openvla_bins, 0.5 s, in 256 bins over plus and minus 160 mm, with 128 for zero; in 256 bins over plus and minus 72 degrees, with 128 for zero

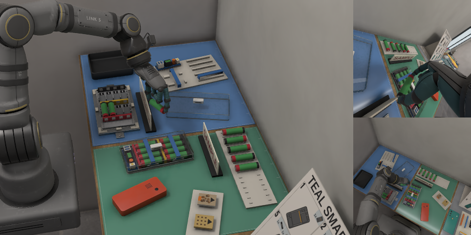R -52 -41 1461, 0 75 66, 65 50 -57, 40, tips 13 4 105, 13 75 105, 5 38 54. Base. Camera 1043, 1 -75 -66

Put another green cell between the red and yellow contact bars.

61 116 182 128 156 153 78 128 128 128 128 128 128 128 128 128 128 128 128
